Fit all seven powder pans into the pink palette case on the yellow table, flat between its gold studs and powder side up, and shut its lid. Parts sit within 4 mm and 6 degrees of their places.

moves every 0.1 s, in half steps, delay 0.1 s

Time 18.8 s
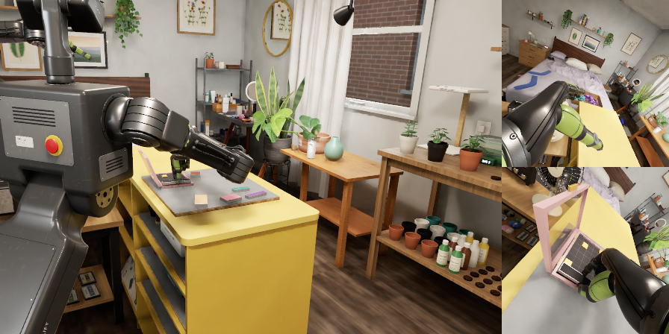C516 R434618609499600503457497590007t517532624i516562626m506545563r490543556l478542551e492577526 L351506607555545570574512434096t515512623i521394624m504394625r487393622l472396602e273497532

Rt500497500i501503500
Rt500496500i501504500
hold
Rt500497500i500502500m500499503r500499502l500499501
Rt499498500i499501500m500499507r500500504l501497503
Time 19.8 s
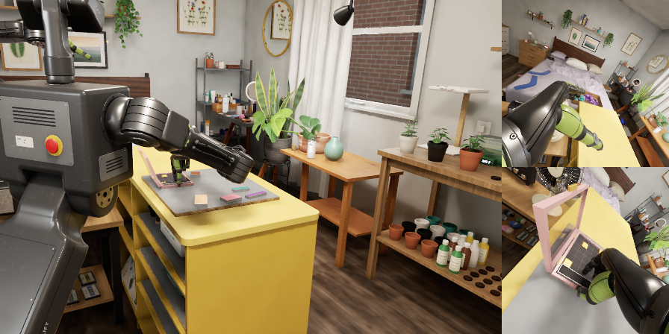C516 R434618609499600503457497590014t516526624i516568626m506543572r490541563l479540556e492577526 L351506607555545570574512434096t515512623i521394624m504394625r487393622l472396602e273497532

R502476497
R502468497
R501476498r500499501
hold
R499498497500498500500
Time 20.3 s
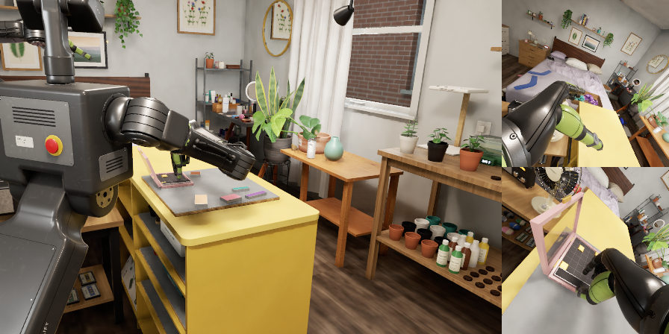C516 R434613609499600503457497590015t515526624i515568625m507544574r490541565l479539559e493575527 L351506607555545570574512434096t515512623i521394624m504394625r487393622l472396602e273497532

hold
hold
R503482495500502500500t500493500i500507500
R509466489498504503500t500481500i500519500
R522456471495508509500t500470500i500529500
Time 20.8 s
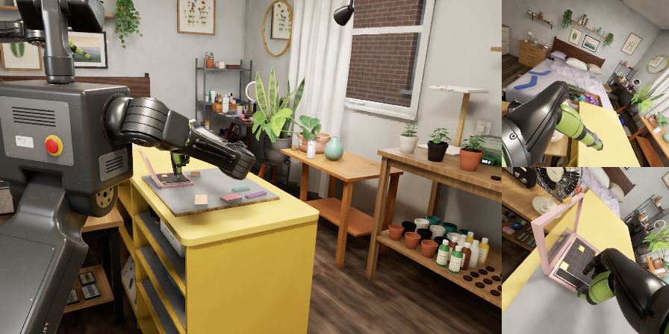C516 R434612609499600503457497590016t515525624i515569625m506544574r490540566l479539559e493574527 L351506608555545570574512434096t515512623i521394624m504394625r487393622l472396602e273497532

R540460449492512514500t500472500i500527500
R554474430491514518500
R563492419492516521500t500489498i500509498
R565502415491516523500
R565508415491516523500
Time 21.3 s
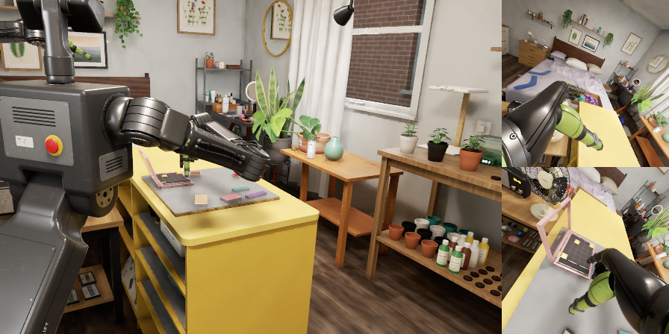C516 R444604594486599498468498595067t515492624i515602625m506544574r490540566l479539559e505572513 L351506607555545570574512434096t515512623i521394624m504394625r487393622l472396602e273497532

R565514415491516523500
R561522418492516521500
R550536432493514519500
R538546448494512517500
R523544469497508512500
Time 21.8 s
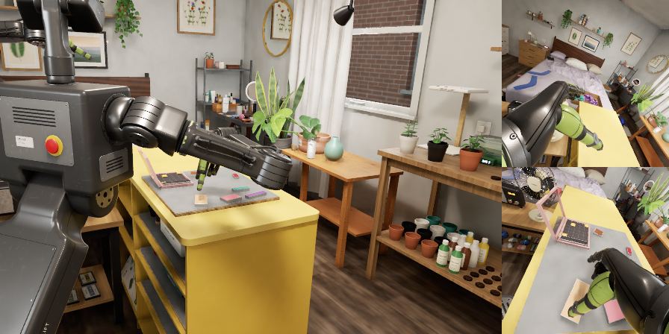C516 R460609573466594495483499599072t515488623i515605624m506544574r490540566l479539559e516567484 L351506607555545570574512434096t515512623i521394624m504394625r487393622l472396602e273497532

R510536487
R501520498499500502500
R500506500
hold
hold
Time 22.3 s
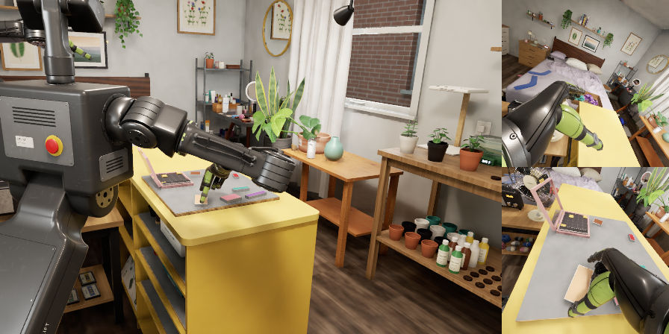C516 R463617569460591495487500599072t515488623i515605624m506544574r490540566l479539559e517566478 L351506607555545570574512434096t515512623i521394624m504394625r487393622l472396602e273497532

hold
hold
hold
R497500501
hold
hold
hold
hold
R500498500
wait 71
R501502498499502502500
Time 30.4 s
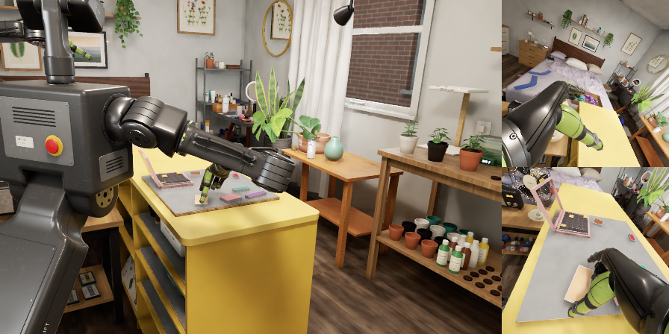C516 R463617569460592495487500599072t515488623i515605624m506544574r490540566l479539559e516566479 L351506607555545570574512434096t515512623i521394624m504394625r487393622l472396602e273497532

R503508499
R503510499
R500508500502500501500
R500508500
R500508500
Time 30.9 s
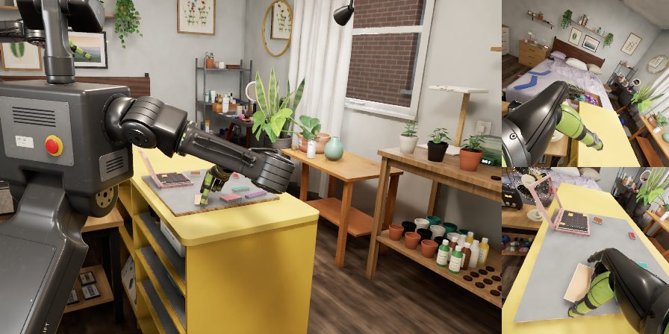C516 R463619569459591495487500599072t515488623i515605624m506544574r490540566l479539559e516567478 L351506607555545570574512434096t515512623i521394624m504394625r487393622l472396602e273497532

R498508499
R498510499
R500510500
R501508498
R498498499
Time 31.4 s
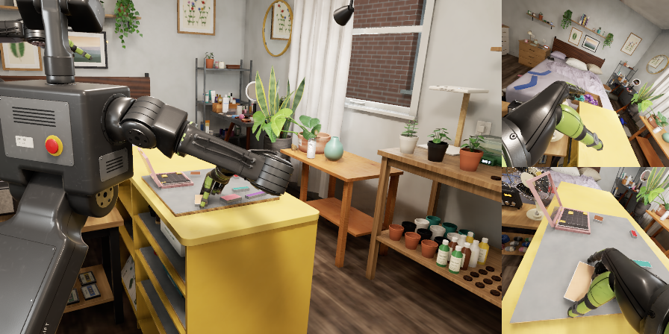C516 R463622569459591495488500599072t516487623i515605624m506544574r490540566l479539559e516568478 L351506607555545570574512434096t515512623i521394624m504394625r487393622l472396602e273497532

R499498497
Rt499501500
hold
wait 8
Rt499511503i500489502
R500498500t500511502
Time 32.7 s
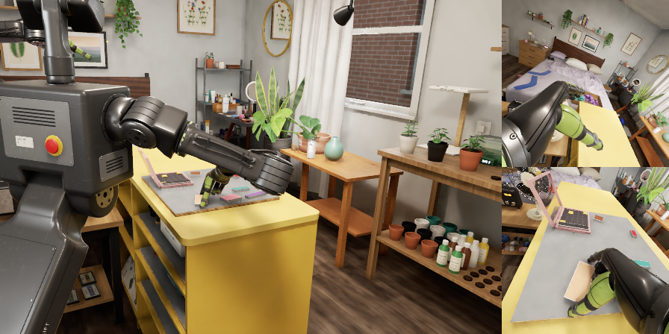C516 R463622569459591495488500599072t515488623i515605624m506544574r490540566l479539559e516568478 L351506607555545570574512434096t515512623i521394624m504394625r487393622l472396602e273497532

Rt500510501
Ri500494500
R500500500t499506500i500495500
Rt499503500i500499500
Rt499510501i500493501m500500499r500500499
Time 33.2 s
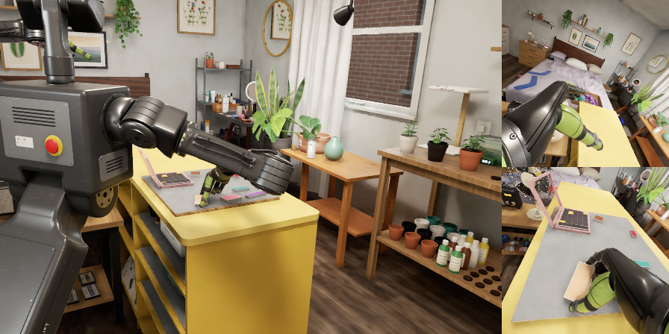C516 R463621569459591495487500599059t516495624i515595625m506544574r490540566l479539559e516568478 L351506607555545570574512434096t515512623i521394624m504394625r487393622l472396602e273497532

Rt499516502i500486502m500500497r500500497l500500498
Rt499521502i501481502l501500497
Ri501482501m500500497r500500497
Ri501482501m500500497r500500497l501501497
R499496502m500500497r500500497
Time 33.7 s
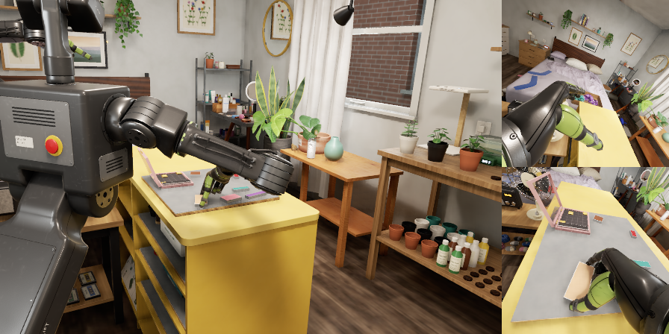C516 R463621569459591495487500599057t516497624i515594626m506544571r490540563l479539557e516568478 L351506607555545570574512434096t515512623i521394624m504394625r487393622l472396602e273497532

R501480510m500500497r500500497l500500498
R503458523t500520501m500500497r500500497l500500498
R503436537
R503424549500502500500m500500497r500501498l500501498
R502420555500508500500
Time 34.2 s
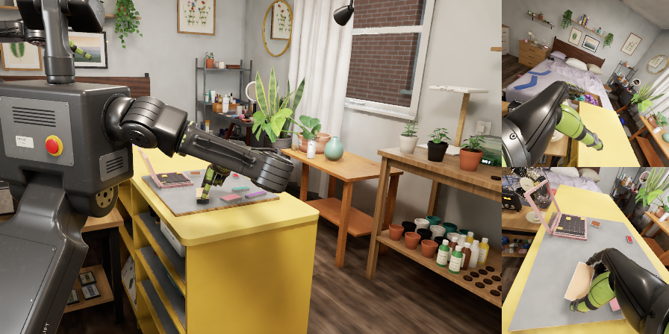C516 R464613574459591495487500599057t515497624i515594626m507544566r491540559l479539553e516567482 L351506607555545570574512434096t515512623i521394624m504394625r487393622l472396602e273497532

R499426556500516500500
R494438552500528500500t502520501m500501498r499501499l500501499
R491450550500536500500
R484462551502540501500
R474472555502540501500r500501499l500501499
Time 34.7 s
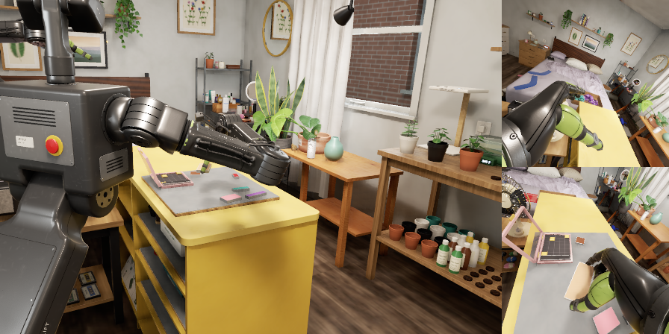C516 R463596589459591502506500600057t516497624i515594626m507545563r490541557l479541552e514567496 L351506607555545570574512434096t515512623i521394624m504394625r487393622l472396602e273497532

R465486554500540500500
R461498554501540498500
R457506551501540498500r500501499
R454512549502538501500
R453516544502538501500
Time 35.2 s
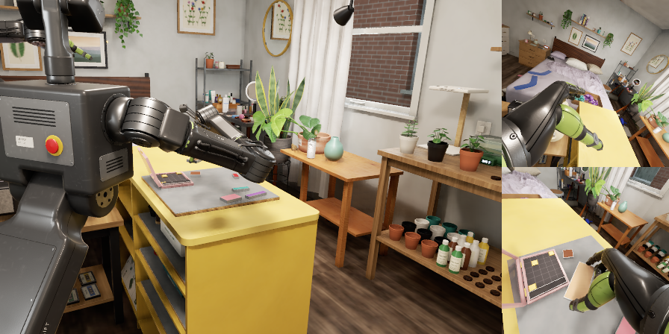C516 R454594604463591517542500591057t516497624i515594626m507545563r490542556l478542551e505571513 L351506607555546570574512434096t515512623i521394624m504394625r487393622l472396602e273497532

R452522541500540500500
R450526537500540500500
R451532531500538500500e434514556
R453542523500538500500e444500550
R459548515502538501500e450492545
